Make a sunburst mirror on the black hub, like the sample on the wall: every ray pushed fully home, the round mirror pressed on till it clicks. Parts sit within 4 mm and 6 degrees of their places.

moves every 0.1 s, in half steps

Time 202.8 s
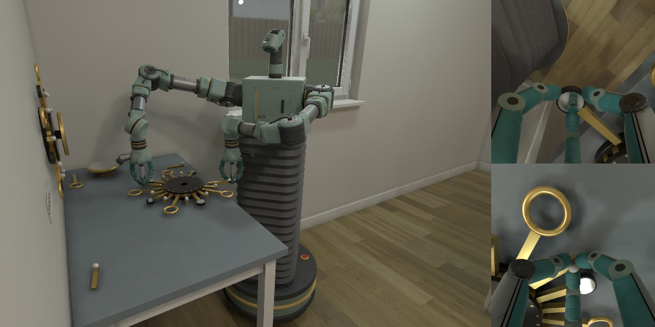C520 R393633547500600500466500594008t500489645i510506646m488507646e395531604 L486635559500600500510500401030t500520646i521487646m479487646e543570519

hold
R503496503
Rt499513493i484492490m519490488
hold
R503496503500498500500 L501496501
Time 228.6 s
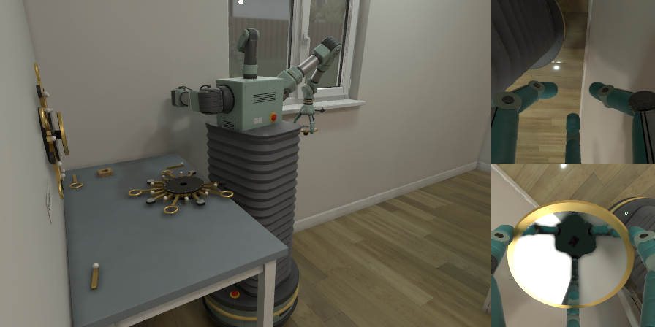C520 R594615713500600500431500428135t500421647i564537648m435537647e609498674 L480622682500600501411500545044t500530646i525485647m475485646e417560649

hold
hold
Rt501535504i449474497m553473497
hold
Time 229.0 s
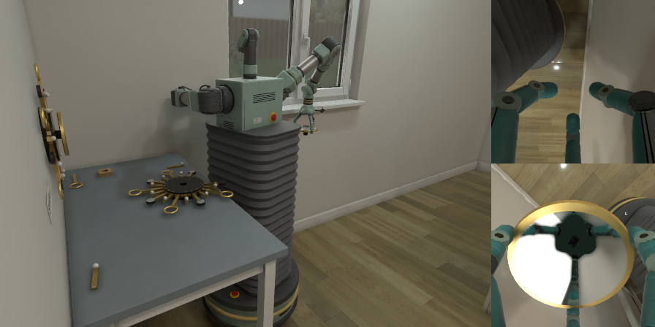C520 R594615713500600500431500428135t500421647i564537648m435538647e609498674 L479622682500600501411500545044t500530646i525485647m475485646e417560649

hold
hold
L491504492500504500500
L479510481500508500500
R501494496 L446520458500518500500
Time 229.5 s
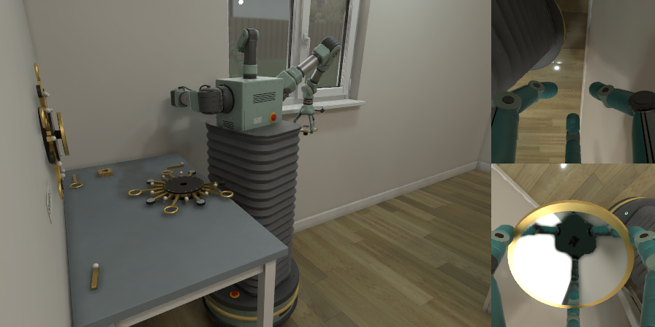C520 R594615713500600500431500428135t500421647i564537648m435538647e609498674 L478623681500600500412500547044t500530646i525485647m475485646e416560648

L414524437500530500500
L383520418499542501500
R498494496 L367512406499548501500
L359504403499550501500
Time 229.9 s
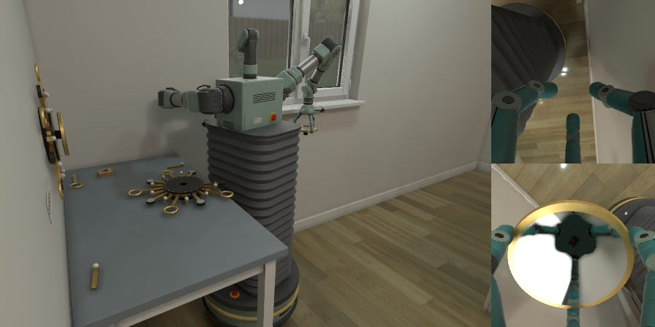C520 R594615713500600500431500428135t500421647i564537648m435538647e609498674 L462627670500600500423500564044t500530646i525485647m475485646e400560637

L358500398499552501500
L358498398499552501500
L358498398497552503500
L358498398497552503500
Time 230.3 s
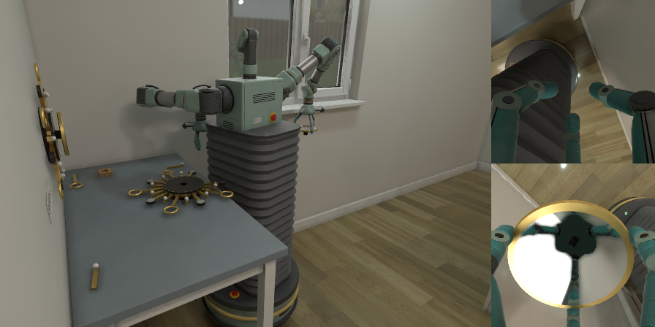C520 R594615713500600500431500428135t500421647i564537648m435538647e609498674 L438627653499600500445500584044t500530646i525485647m475485646e382554613

L358498398497552503500
L358498398499552501500
L359498400499552501500
L359496400497552500500
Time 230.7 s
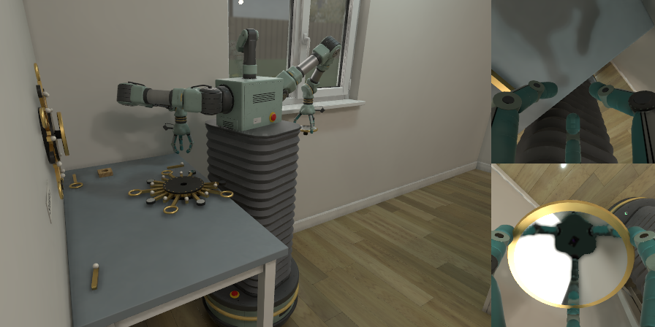C520 R594615713500600500431500428135t500421647i564537648m435538647e609498674 L414627637498600500472500596044t500530646i525485647m475485646e373547585

L358496401496552502500
L356496400496552502500
L356498400497552503500e515478362
L358498398499552501500
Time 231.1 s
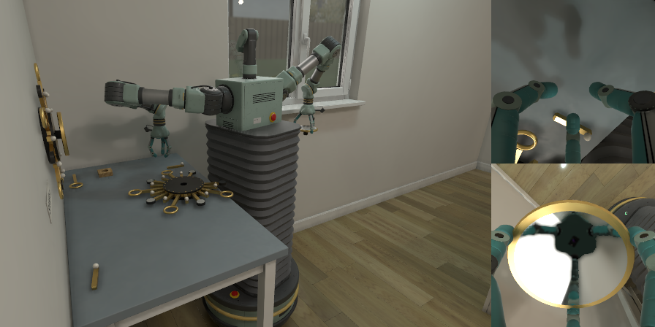C520 R594615713500600500431500428135t500421647i564537648m435538647e609499674 L390627621497600498501502600044t500530646i525485647m475485646e373543558

L358498398499552501500e527504382
L358498398497552500500e528514396
L358500398496554502500e526520416
L358498401496554502500e524520430
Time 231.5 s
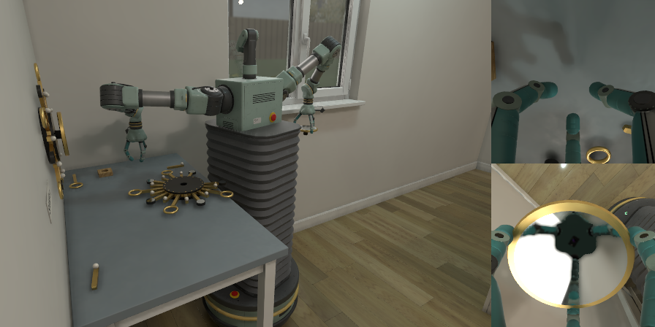C520 R594614713500600500431500428135t500421647i564537648m435538647e609499674 L366627604497600498530502595044t500530646i525485647m475485646e378544540

L358498401496554502500e518514452
L358498401496552502500
L359498400496552502500
L356498400496554502500
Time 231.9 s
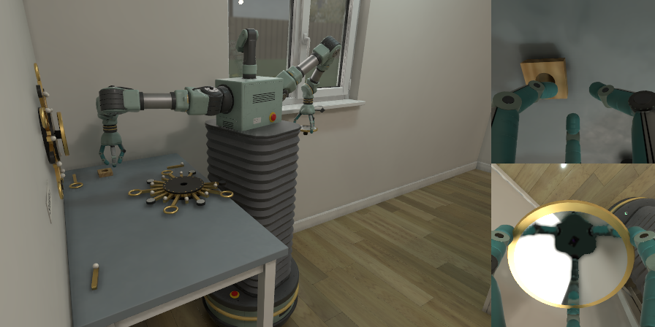C520 R594614713500600500431500428135t500421647i564537648m435538647e609498674 L343627588496600497557504582044t500530646i525485647m475485646e380546533

L359498400496554502500
L362498402496552502500
L371500410497548503500
L398508428497538503500
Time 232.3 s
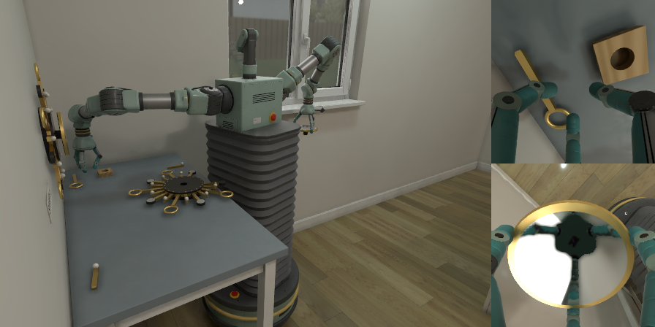C520 R594614713500600500431500428135t500421647i564537648m435538647e609498674 L319628572496600497578505562044t500530646i525485647m475485646e379548537

L429512451497528503500
L463516473
L485512487
L497508495
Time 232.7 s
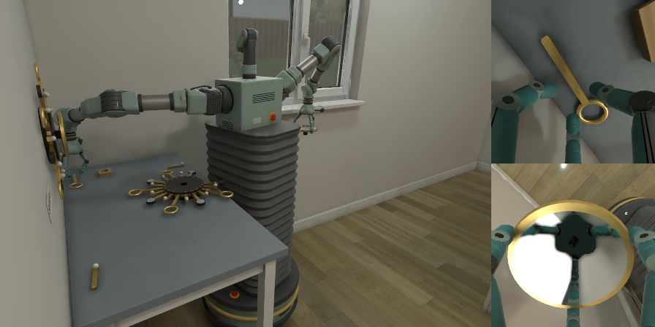C520 R594614713500600500431500428135t500421647i564537648m435538647e609498674 L310630565495600497585506552044t500530646i525485647m475485646e376551543

hold
hold
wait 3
L503498500
R503498500 L504496501
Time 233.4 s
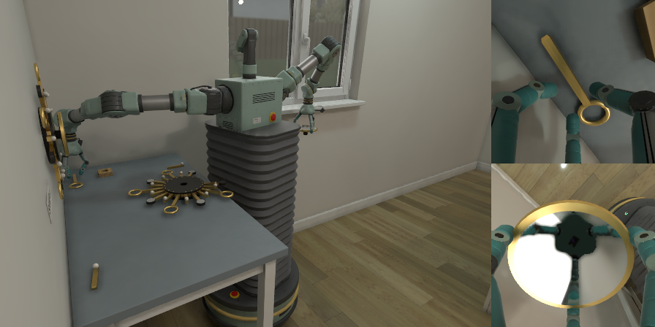C520 R594614713500600500431500428135t500421647i564537648m435538647e609498674 L310631565494600496585507552044t500530646i525485647m475485646e376551544

hold
hold
hold
Rt501532504i453477499m549474499 L501518496500502500500t500496500i496502500m503502500
Rt501526505i460482502m541478502 L500536494t500488500i489506500m510506500
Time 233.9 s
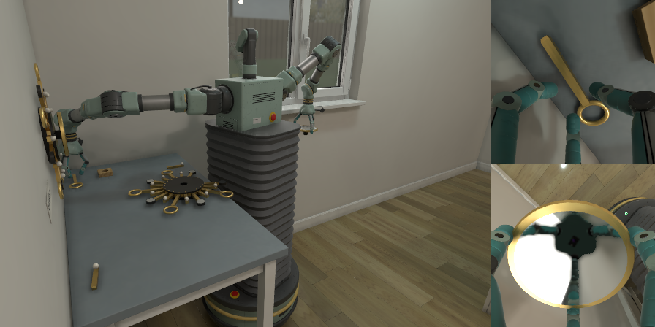C520 R594614713500600500431500428135t500421647i564537648m435538647e609499674 L310631565494600496585507552043t500530646i525485647m475485647e376551543

Rt501522504i465485502m536481503 L500544494i489506500m510506500
Rt501519504i469487503m532483504 L500534497t500499500i497502499m502501499
Rt501516504i472488504m530485504 L500518500t500494498i491505496m509505497
Rt501515503i475489503m528486504 Lt500498500i497502499m502501500
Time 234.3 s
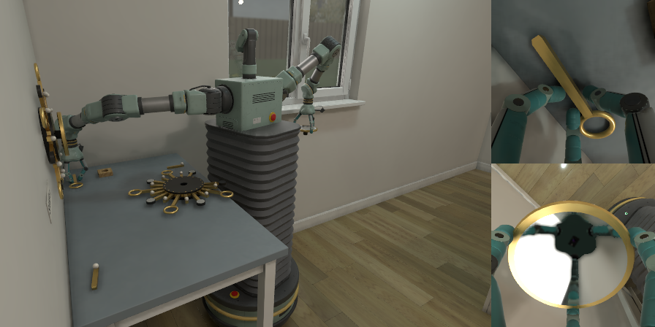C520 R594614713500600500431500428136t500421647i564538648m434538647e609499674 L310638565494600496586507551024t500521646i516491646m483490646e376555545

Rt501514503i476489503m527487504 Lt500492497i490506496m509505496
Rt501513503i477490503m526488504 Lt500489495i487508493m513508493
Rt501512503m525488504 Lt500487493i484510490m516510490
Rt501512503i478490503m525489504 L504498498t500488494i489508492m511508493
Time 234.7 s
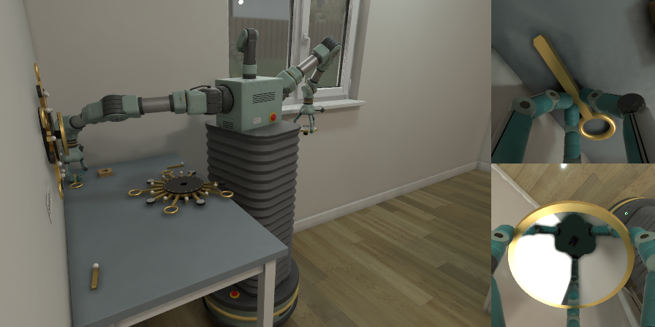C520 R594614713500600500431500428137t500421646i564538648m434538647e609499674 L310638565494600496586507551007t500517645i506494642m493494642e376555546

Rt501512503m524489504 L509498502t500487494i491508494
Rt501511503 L517500507m508507495
Rt501511503i479491504 L535498518
Rt501511503 L548498527
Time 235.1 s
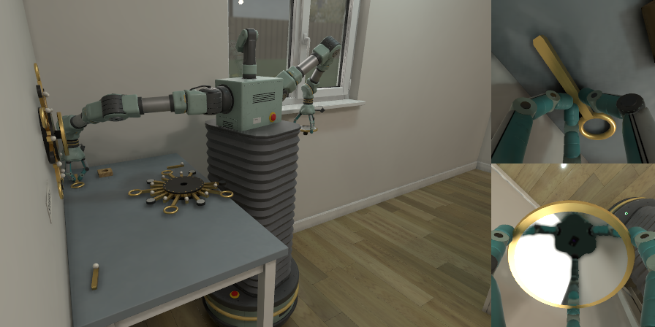C520 R594614713500600500431500428137t500421646i564538648m434538647e609499674 L312638566494600496586507551006t500516645i505494642m493494642e376554543

Rt501511503 L548500524
L537500519
R500498500
Lm509508494
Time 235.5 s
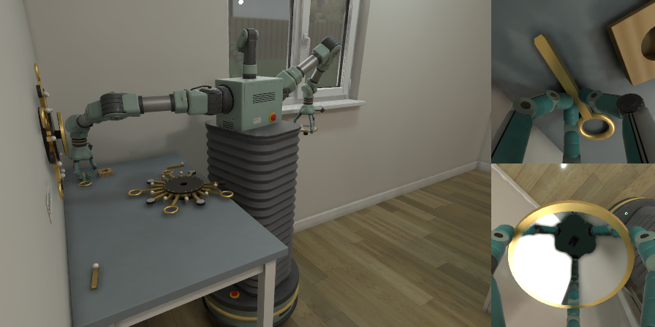C520 R594615713500600500431500428137t500421646i565538648m434538647e609499674 L318638570494600496586507551006t500516645i506494642m494494642e378552539

L504500501
hold
hold
hold
L501498499500500500500
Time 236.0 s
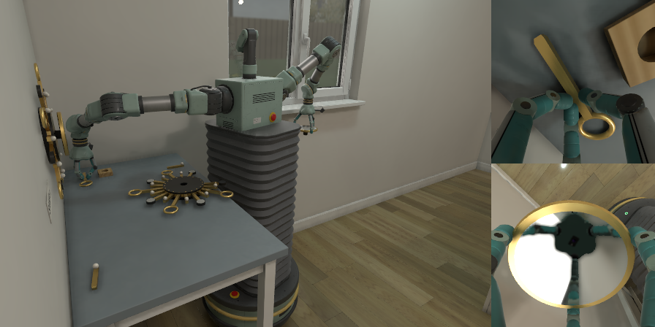C520 R594615713500600500431500428137t500421646i565538648m434538647e609499675 L318638570494600496586507551006t500516645i506494642m494494642e378552539

hold
hold
Lt500487494i490508493
L501498499
Rt501511503
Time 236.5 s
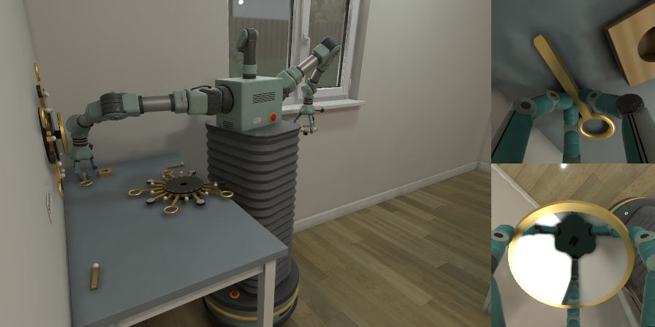C520 R594615713500600500431500428137t500421646i565538648m434538647e609499675 L318638570494600496586508551006t500516645i506494642m494493642e378552539

Rt501511503
Rt501511503
Rt501511503m523490504 Lt500491496i494506496m506506496
Rt501511503 Lt500497499i499502499m501502499
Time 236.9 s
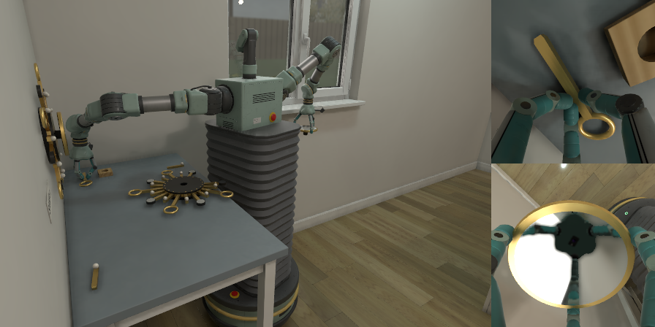C520 R594615713500600500431500428137t500421646i565538648m434538647e609499674 L318638570494600496586507551006t500516645i506494642m494493642e378552539

Rt501511503 L503500500t500501500i502500500m498500500
Rt501511503 L503500500501500499500t500502500i504499500m496499500
Rt501511503 Lt500503499i504498500m496498500
Rt501511503m523489504 Lt500504500i506497501m494497501
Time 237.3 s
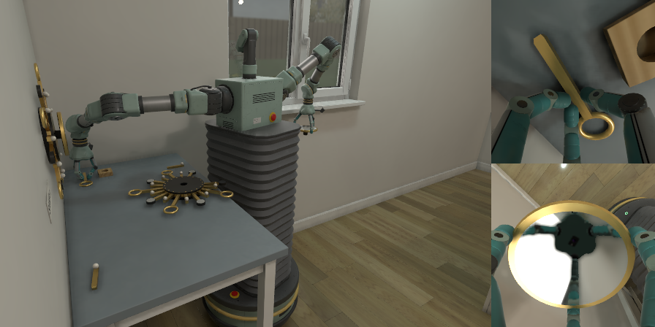C520 R594615713500600500431500428137t500421646i565538648m434539647e609499674 L318638570494600496586507551013t500519645i509492642m491492642e378552539

Rt501511503i479491504 Lt500507500i512495503m489495503
Rt501511503 Lt500505501i511496503m490496503
Rt501511503 Lt500504501i509497503m492497503
Rt501511503
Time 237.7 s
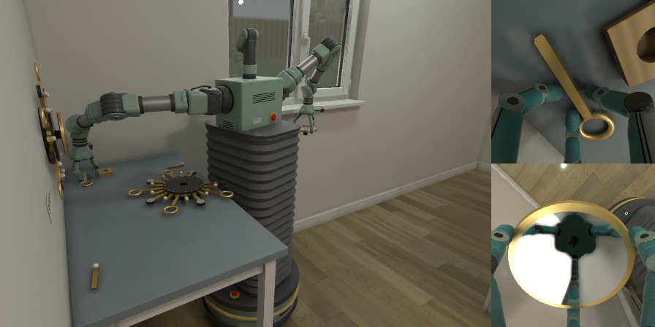C520 R594615713500600500431500428137t500421646i565538648m434538647e609499674 L318638570494600497586507551031t500524646i520488646m480488646e378552539

Rt501511503 Lt500502501
Rt501511503 Lt500502501m499500501
Rt501511503 L501496499
Rt501511503 L501492499t500502501
Rt501511503 L501482499t500502501
Rt501511503 L501466499503500497500t500501500
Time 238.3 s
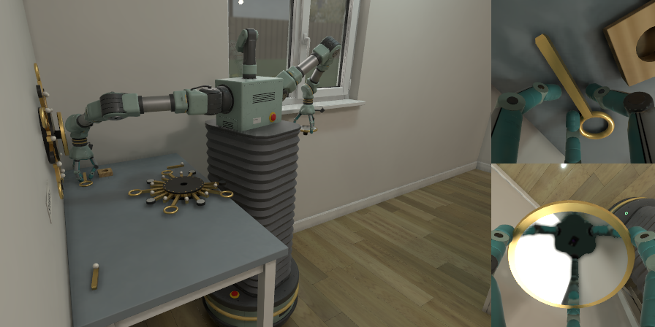C520 R594615713500600500431500428137t500421646i565538648m434538647e609499674 L318637570494600496586507551034t500526647i521488646m479487647e378552539

Rt501511503 L501452499505500494500t500499500
Rt501511503 L501442499506500490500
Rt501511503 L500444497506500490500
Rt501511503 L500460497
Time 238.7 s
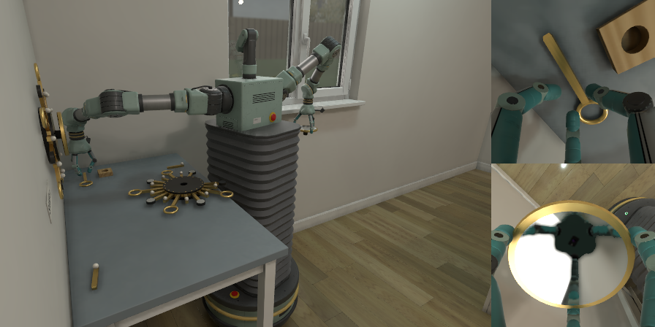C520 R594615713500600500431500428137t500421647i565538648m434538647e609499674 L318629570499600500586501551034t500525647i521488646m479487647e378549538

Rt501511503 L501478499
Rt501511503
Rt501511503
Rt501511503
Rt501511503
Rt502511503 Lt500504501i504498502m496498501
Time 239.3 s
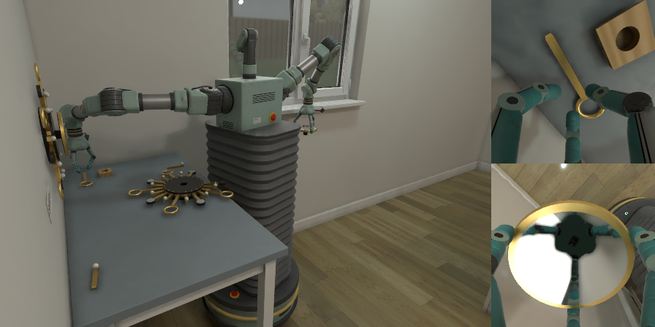C520 R594615713500600500431500428137t500421647i565538648m434538647e609499674 L318627570500600500586500551034t500525647i521488646m479487647e378548538

Rt502512503 Lt500518504i516491505m484491504
Rt502512503 Lt500537504i534481504m466481504
Rt502511503 Lt500545500i542475499m457476499
Rt502511503 Lt500539496i535479496m465480496
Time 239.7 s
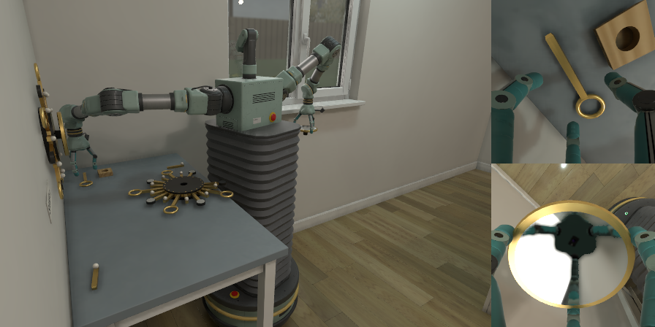C520 R594615713500600500431500428137t500421647i565538648m434538647e609499674 L318627570500600500586500551101t500559652i550471652m450471652e378548538

Rt502511503 Lt500523495i521488495m479488495
Rt502511503
Rt502511503
Rt502511503
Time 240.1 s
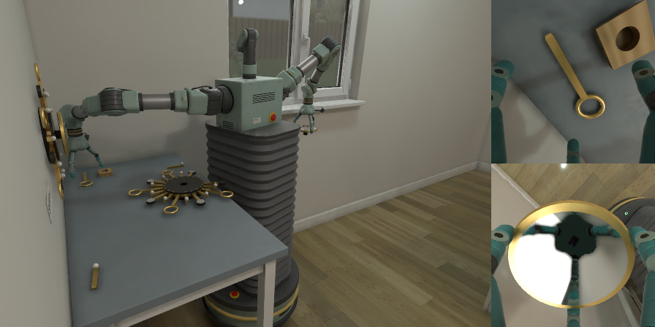C520 R594615713500600500431500428137t500421647i565538648m434538647e609499674 L318627570500600500586500551142t500581647i571459647m429459647e378548538

Rt502511503 Lt500499500i500500499m501500500
Rt502511503 L507498498500498500500t500486500i492504500m508504500
Rt502512503 L515498498500494500500t500487500i490506500m510506500
Rt502512503 L542496495500480500500t500490500i490506500m509505500
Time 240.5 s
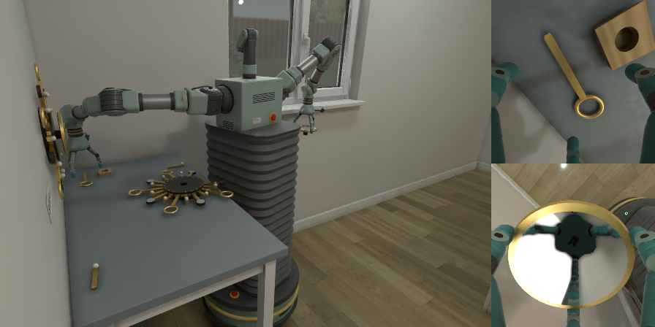C520 R594615713500600500431500428137t500421647i565538648m434538647e609499674 L319627570500600500585499552130t500571647i564463647m436463647e379548537

Rt502511503 L576496490500462500500t500494499i491505499m509505499
Rt502511503 L610496487500446500500t500495500i490505500m509505500
Rt502511503 L634496485500434500500t500495500i490506500m509505500
Rt502512503 L645496484500428500500t500495500i489506500m510506500
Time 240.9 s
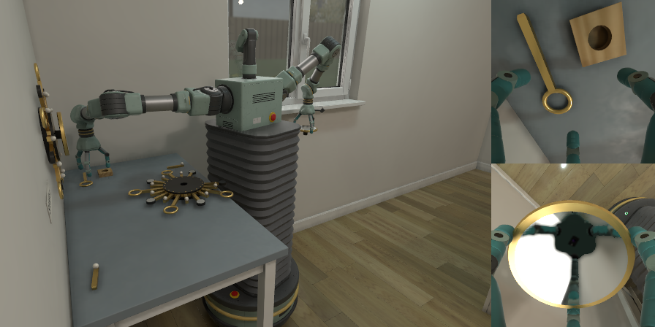C520 R594615713500600500431500428137t500421647i565538648m434538647e609499674 L334627568500600500569500572109t500564647i553469647m447469647e385549523

Rt502512503 L649496485501424499500t500493500i490506500m509506500
Rt502512503 L651498484501424499500t500492500i490506500m509506500
Rt502511503 L649498485501424499500t500492500i490506497m510506499
Rt502511503 L645498484500428497500t500492500i490506494m510506496
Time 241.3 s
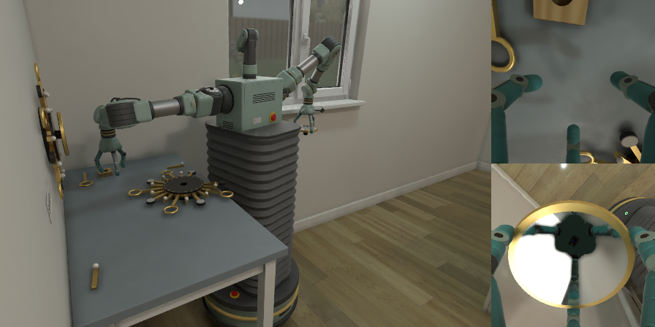C520 R594615713500600500431500428137t500421647i565538648m434538647e609499675 L358626566500600501532500595085t500555647i540477646m458476647e397554508

Rt502512503 L636498484500432497500t500492500i490506490m511506492e563532444
Rt502512503 L610496487500446497500t500492500i489506489m512506487e551530457
R501496499t502512503 L575498491500462500500t500489494i490506491m510505489
Rt502512503 L541498496500480500500t500488491i497502496m508504494
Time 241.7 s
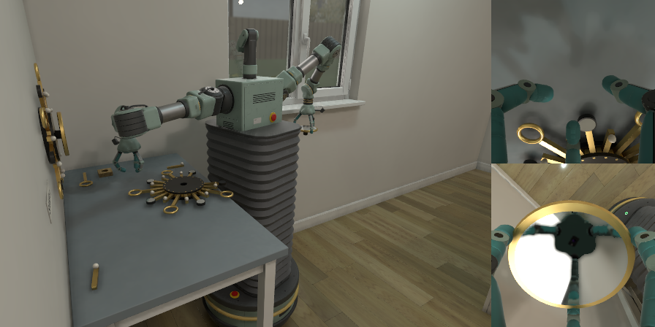C520 R594615713500600500431500428137t500421647i565538648m434539647e609499675 L378626563500600501499499600056t500545646i527484634m472484635e407559500

Rt502512503 Lt500489488i498501498m502502498
Rt502512503 L507498498500496497500t500488491i498501500m502502500
Rt502512503 L501498499t500491496i498501499m501501499
Rt502512503 Lt500499503i495503498m506503498
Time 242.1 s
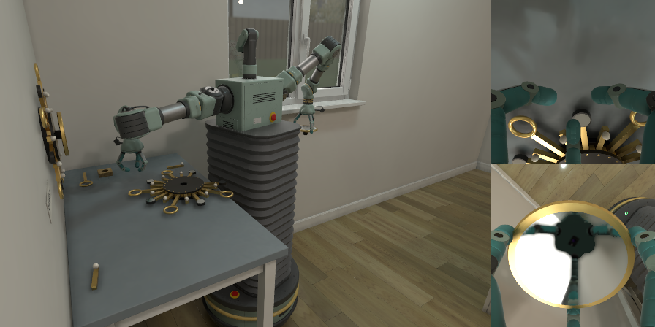C520 R594614713500600500431500428137t500421647i565538648m434539647e609499675 L380626563500600500495500600041t500529634i524486633m476486633e407560499

Rt502512503 Lt500506504i499501500m501500500
Rt502512503m523490504 Lt500501498
Rt502512503 Lt500497496i501499501 B501500499
Rt502512503 Lt500495496 B508500494
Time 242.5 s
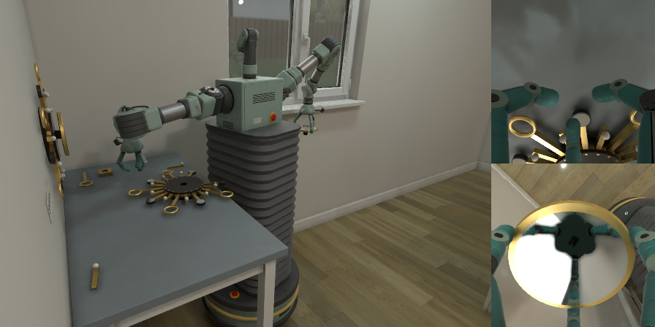C520 R594614713500600500431500428137t500421647i565538648m435539647e609499675 L380626563501600500495500600040t500531634i523487632m477487633e407560499

Rt502511503m523489504 B522500485
R497498503499500499500t502511503 Lt500498499 B537499475
Rt502511503 B548499468
Rt502512503 B551498465
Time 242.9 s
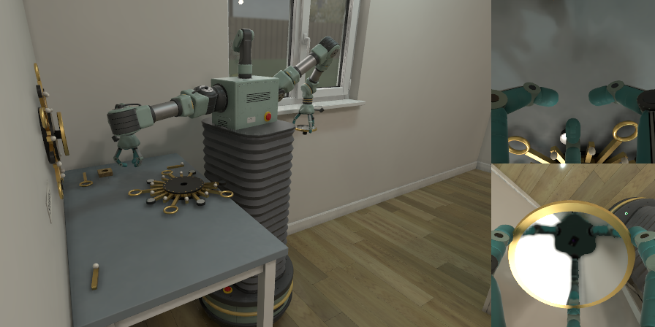C520 R592614716500600500427500432137t500421647i565538648m435539647e604499678 L370626579500600501501499600038t500528633i523487632m477487633e392559515

Rt502512503 B548499468
Rt502511503 B537499475
Rt502511503 B522500485
Rt502512503
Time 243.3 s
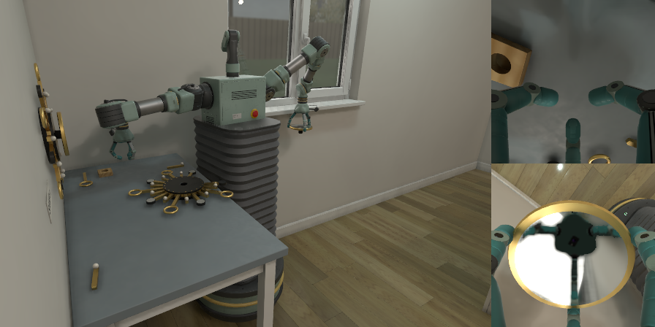C520 R588615723501600499422500438137t500421647i565538648m435539647e599499681 L356627603501600499508500600038t500528632i523487632m477487633e376560534

Rt502512503
Rt502512503
Rt502511503
R493498507t502512503
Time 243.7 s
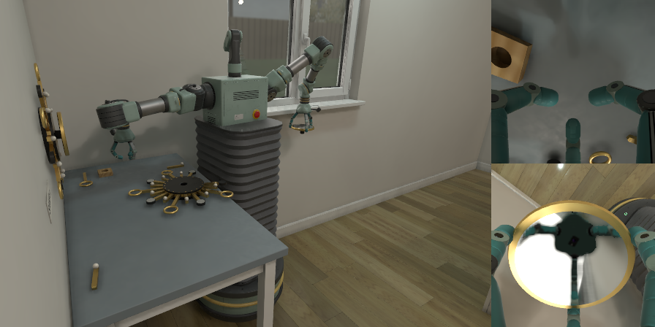C520 R590614720500600500422500438137t500421647i565538648m435539647e599499682 L358626601500600501508499600038t500527632i523486632m477487633e376560535

Rt502512503
Rt502512503
Rt502512503
Rt502512503
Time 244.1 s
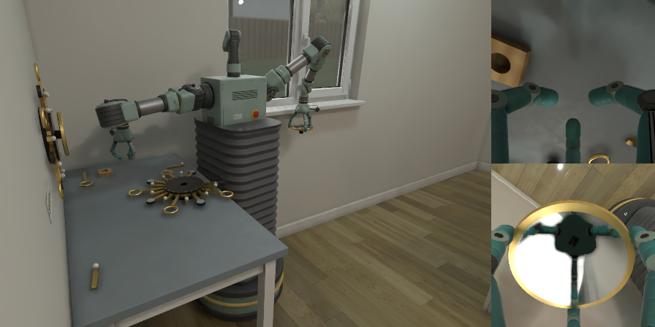C520 R589615722500600500422500438137t500421647i565538648m435539647e599499682 L357626602501600500508500600038t500527632i523487632m477487633e375560535

Rt502512503
Rt502512503
Rt502512503
Rt502512503
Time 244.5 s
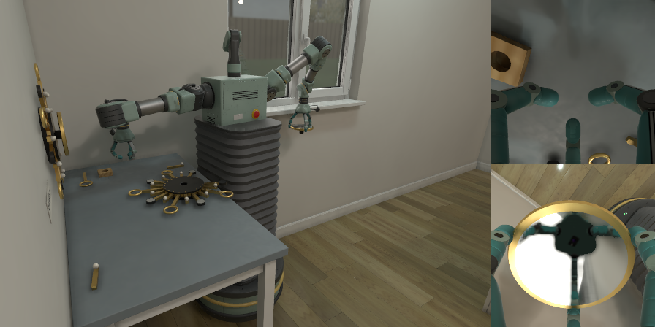C520 R589615721500600500422500438137t500421647i565538648m435539647e599499682 L357626602501600500508500600038t500527632i523487632m477487633e375560535

Rt502512503 L498504496500494500500
Rt502512503 L492510491500484500500
Rt502512503 L479518479500460500500
Rt502512503 L464522468500438500500
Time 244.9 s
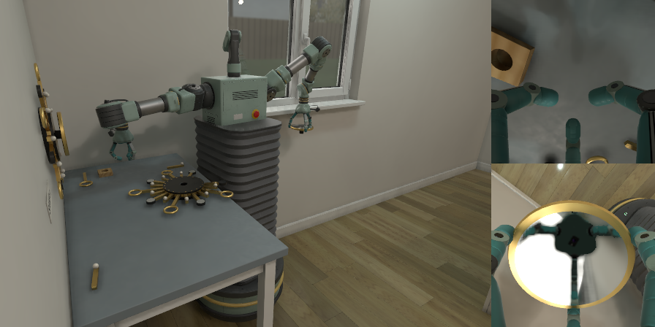C520 R589615721500600500422500438137t500421647i565538648m435539647e599499682 L356628601501600500500500600038t500528632i523487632m477487633e376560534

Rt502512503 L451520456500416500500e519518485
Rt502512503 L445514451499404501500e520522483
Rt502512503 L442506448499396501500
Rt502512503 L440502447499394501500
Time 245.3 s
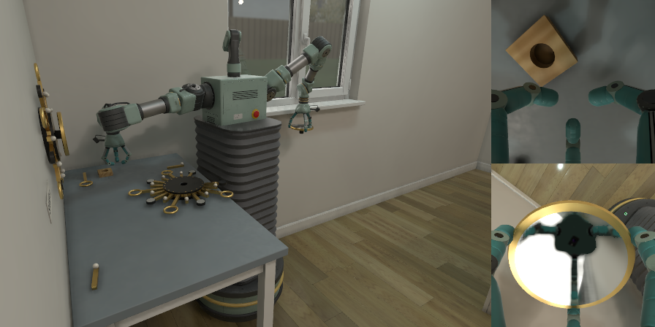C520 R589615721500600500422500438137t500421647i565538648m435539647e599499682 L347631594501600500451500587038t500527632i523486632m477487633e379563532

Rt502512503 L440498447500394500500e512516492
Rt502512503 L440498447499396501500e510520495
Rt502512503 L442498448499396501500
Rt502512503 L442498448499396501500
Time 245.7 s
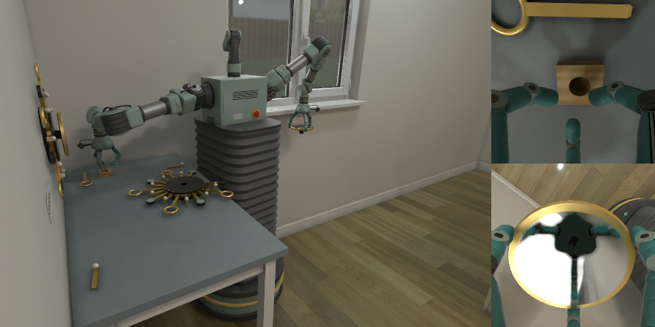C520 R589615721500600500422500438137t500421647i565538648m435539647e599499682 L337631585501600500410500543038t500527632i523486632m477487633e381566531

Rt502512503 L442498448499394501500
Rt502512503 L440498450500394500500
Rt502512503 L442500451499398501500
Rt502512503 L445502454499404501500
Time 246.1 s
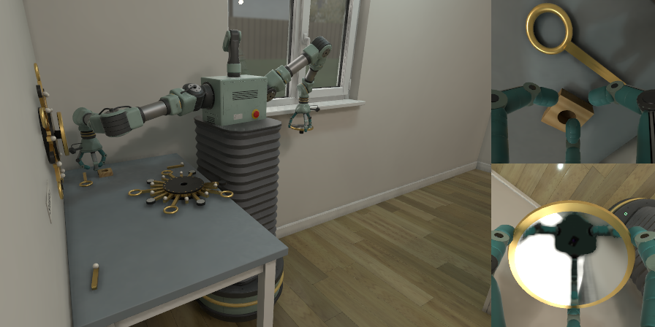C520 R589614721500600500422500438137t500421647i565538648m435539647e599499682 L327631577501600500401501484038t500528632i523486632m477487633e380566531

Rt502512503 L457508462499424501500
Rt502512503i479492503 L470516474499448501500
Rt502512503 L486518485500472500500e493492505
Rt502512503 L495516493
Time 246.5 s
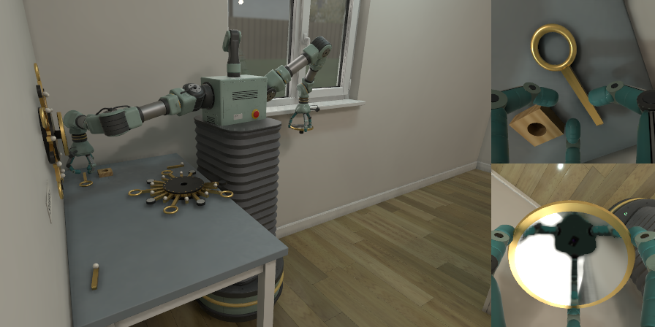C520 R589614721500600500422500438137t500421647i565538648m435539647e599499682 L321633572500600500414500450038t500527632i523486632m477487633e378566533

Rt502512503 L500510497
Rt502512503 L501504499
Rt502512503
Rt502512503
Rt502512503
Rt502512503
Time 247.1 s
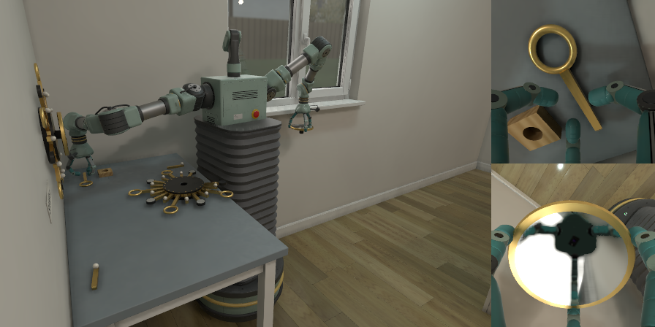C520 R589614721500600500422500438137t500421647i565538647m435539647e599499682 L321635571500600500414500449038t500527632i523486632m477487633e378565533

Rt502512503m522488504 L503508497500502500500t500495500i496503500m504503500
R501498499501500501500t502512503 L502528494499506501500e496492502
Rt502512503 L504540493499508501500i496503500m505503500e496490502
Rt502512503m523489504 L502538494t500497500i496502500m505502500e495488503
